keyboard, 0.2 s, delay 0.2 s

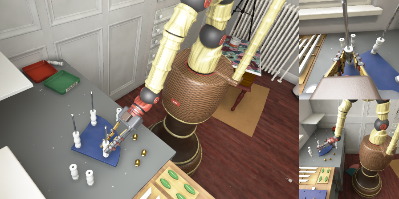R -72 754 466, -57 53 -63, -74 1 68, 24. Base. Camera 1628, 10 70 71, 99 -14 0

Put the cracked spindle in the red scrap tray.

> d1 r2 x2
